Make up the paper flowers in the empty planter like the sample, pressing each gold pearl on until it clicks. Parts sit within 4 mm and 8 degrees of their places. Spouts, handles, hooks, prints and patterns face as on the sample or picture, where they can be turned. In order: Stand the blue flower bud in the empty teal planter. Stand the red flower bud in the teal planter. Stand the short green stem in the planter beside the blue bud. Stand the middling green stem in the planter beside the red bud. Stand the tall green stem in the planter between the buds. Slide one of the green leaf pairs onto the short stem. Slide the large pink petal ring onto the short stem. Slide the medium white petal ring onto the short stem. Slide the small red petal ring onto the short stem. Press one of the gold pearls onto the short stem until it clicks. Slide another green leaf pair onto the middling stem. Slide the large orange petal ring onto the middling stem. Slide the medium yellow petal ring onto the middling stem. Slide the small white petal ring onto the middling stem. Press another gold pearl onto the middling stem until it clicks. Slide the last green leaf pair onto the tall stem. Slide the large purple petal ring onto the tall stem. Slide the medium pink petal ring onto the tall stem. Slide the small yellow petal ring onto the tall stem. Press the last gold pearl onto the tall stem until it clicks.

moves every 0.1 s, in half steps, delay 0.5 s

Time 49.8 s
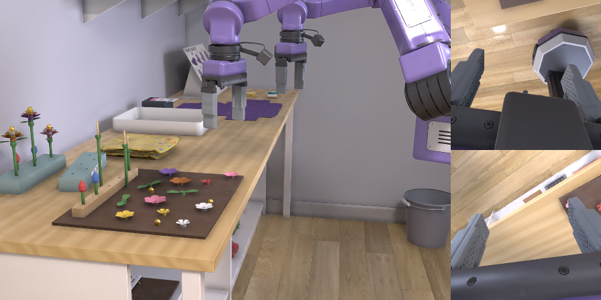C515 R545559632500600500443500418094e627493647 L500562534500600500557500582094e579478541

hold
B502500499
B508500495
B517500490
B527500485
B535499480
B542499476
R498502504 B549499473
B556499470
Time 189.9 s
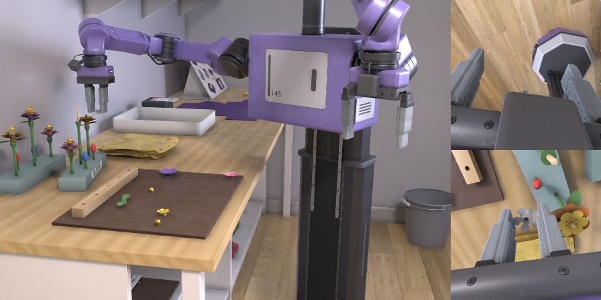C515 R406576644500600499403500525028e451537714 L567562493500600500425500567094e570478572

hold
R496508496502500500500
R489514493
R487518489
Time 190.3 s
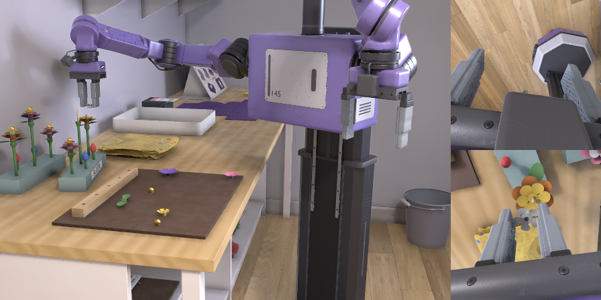C515 R398575656500600499403500524028e453541717 L567562493500600500425500567094e570478572

R489516489
R493514493
R498514498
R500514500
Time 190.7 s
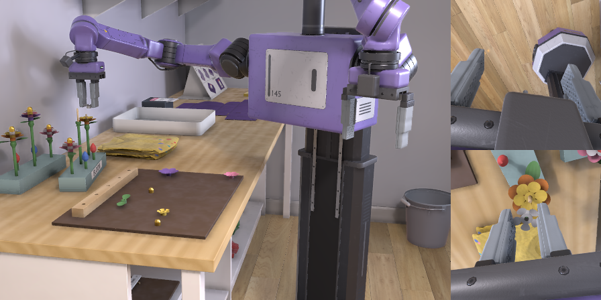C515 R398576656500600500403500524028e453540716 L567562493500600500425500567094e570478572

R500512500
R500508500
hold
hold
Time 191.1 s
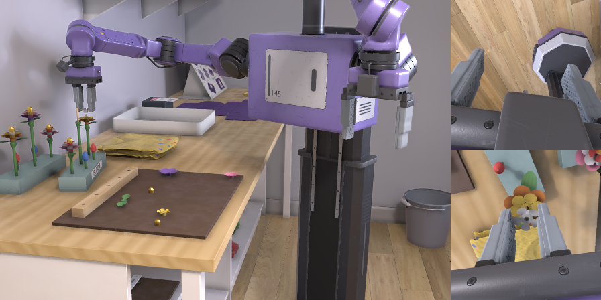C515 R396579654500600500403500524028e452539715 L567562493500600500425500567094e570478572

hold
R500506500
R500514500
R500514500
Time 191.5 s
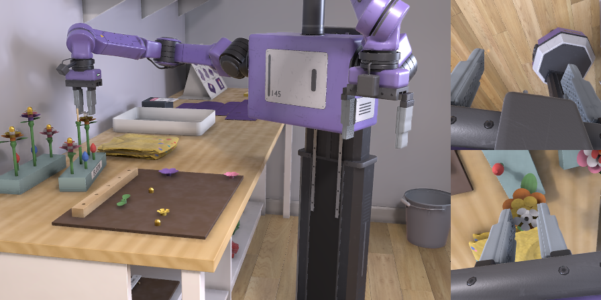C515 R396580655500600500403500524028e452539715 L567562493500600500425500567094e570478572

R500508500500500500509
hold
hold
hold
hold
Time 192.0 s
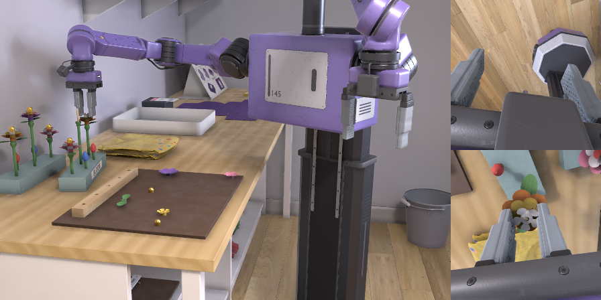C515 R396582655500600500403500524028e452540716 L567562493500600500425500567094e570478572

hold
R500482500
R502464496
R512442479
R524432457
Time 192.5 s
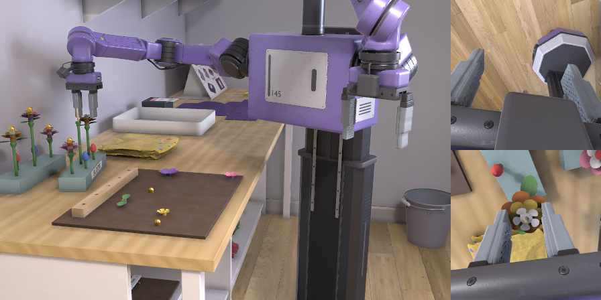C515 R396582655500600500403500524037e452540716 L567562493500600500425500567094e570478572

R542436432
R552448411500498500489
R560468398e482452456
R562486393
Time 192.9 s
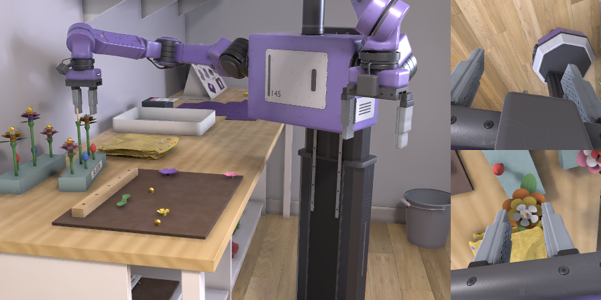C515 R396577654500600500403500525037e452538715 L567562493500600500425500567094e570478572

R562512393
R560530396
R558544398
R559548400
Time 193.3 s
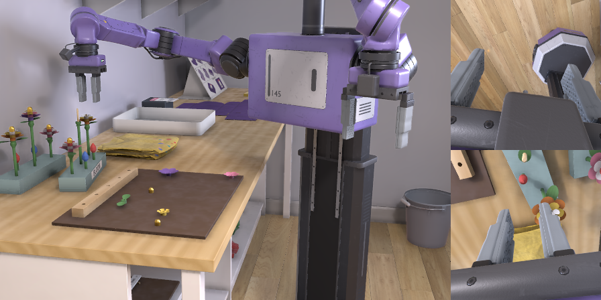C515 R403568642500600500403500524026e450531711 L567562493500600500425500567094e570478572

R559550400
R558550398
R558552398
R558552398
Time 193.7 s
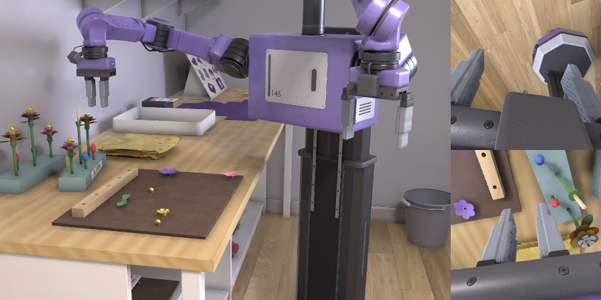C515 R414570623500600501403500524026e446524701 L567562493500600500425500567094e570478572

R559552400
R559552400
R558550398
R556550398
